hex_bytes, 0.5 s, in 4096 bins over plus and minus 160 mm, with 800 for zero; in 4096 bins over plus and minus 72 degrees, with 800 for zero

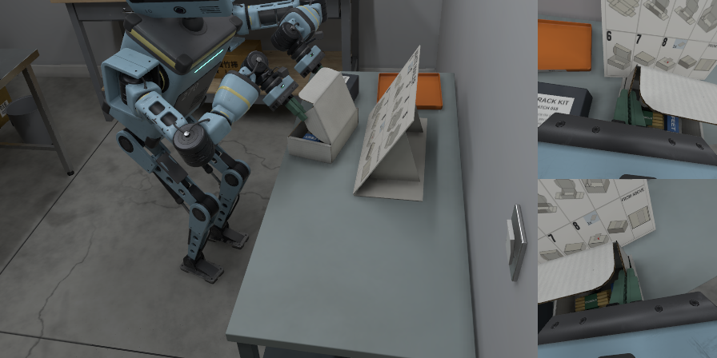R 14 881 1385, 64 67 -37, -51 2 -86, 2. L 112 879 1567, 66 67 -34, -45 -1 -89, 2. Base. Camera 1832, -6 62 78, 99 10 0

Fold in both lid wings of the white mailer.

58981785481FAA980EFF958F7EA8667E6AA77FBFFF800800800
